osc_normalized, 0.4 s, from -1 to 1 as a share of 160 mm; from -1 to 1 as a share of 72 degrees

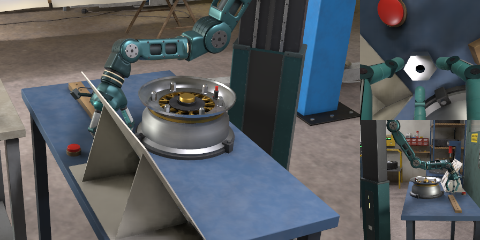R 469 -326 40, 0 0 -100, -95 32 0, 58, tips 0 -37 153, 33 19 153, -32 19 152. Base. Camera 1811 284 813, -86 -26 -44, -31 95 4

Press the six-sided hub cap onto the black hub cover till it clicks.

[-0.003, 0.001, -0.117, 0.000, 0.000, 0.007, 0.22, 0.000, 0.000, 0.000, 0.000, 0.000, 0.000, 0.000, 0.000, 0.000, 0.000, 0.000, 0.000]
